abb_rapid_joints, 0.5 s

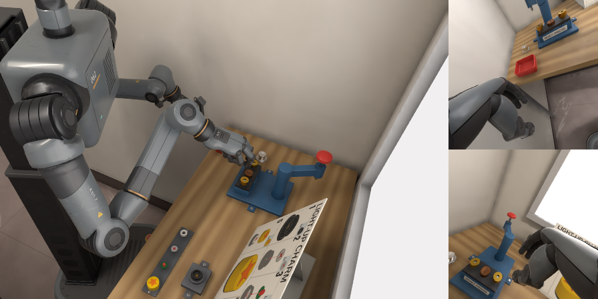R joints 15 24 -51 127 -22 -94 78, 490 -53 195, 30 11 -95, 91 -35 25, 35, tips 17 21 124, 26 72 125, 6 73 124, -13 40 66. L joints -43 12 -20 141 -7 -67 15, 313 237 44, -11 -1 -99, -99 -5 11, 40, tips 17 -18 123, 26 -75 124, 6 -75 125, -13 -40 67. Torso joints 727. Base. Camera 406 -750 932, 4 70 -71, 100 0 6
T_ROB_R: MoveAbsJ [15.0,24.2,-51.3,127.3,-21.5,-94.4,78.1], vmax, fine, tool0;
T_ROB_R: g_MoveTo 35.0;
T_ROB_R: Set_thumb [17.0,20.9,124.0];
T_ROB_R: Set_index [25.8,72.2,124.5];
T_ROB_R: Set_middle [5.6,72.6,124.2];
T_ROB_R: Set_ring [-13.1,39.7,66.4];
T_ROB_L: MoveAbsJ [-42.6,12.4,-19.7,141.0,-7.3,-67.4,15.3], vmax, fine, tool0;
T_ROB_L: g_MoveTo 40.4;
T_ROB_L: Set_thumb [16.6,-18.2,123.4];
T_ROB_L: Set_index [26.1,-75.3,124.3];
T_ROB_L: Set_middle [5.6,-75.0,124.7];
T_ROB_L: Set_ring [-13.1,-40.2,66.7];
Set_torso [727.3];
Set_base [0.0,0.0,0.0];

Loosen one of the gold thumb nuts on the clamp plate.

T_ROB_R: MoveAbsJ [14.8,24.4,-51.2,127.5,-21.5,-94.2,78.0], vmax, fine, tool0;
T_ROB_R: g_MoveTo 35.1;
T_ROB_R: Set_thumb [17.0,20.6,124.0];
T_ROB_R: Set_index [25.7,72.0,124.6];
T_ROB_R: Set_middle [5.6,72.8,124.3];
T_ROB_R: Set_ring [-13.2,39.7,66.5];
T_ROB_L: MoveAbsJ [-42.3,12.4,-19.6,140.7,-7.3,-67.5,15.3], vmax, fine, tool0;
T_ROB_L: g_MoveTo 40.7;
T_ROB_L: Set_thumb [16.7,-18.1,123.4];
T_ROB_L: Set_index [25.9,-75.0,124.3];
T_ROB_L: Set_ring [-13.2,-40.4,65.9];
Set_base [3.0,0.0,1.3];
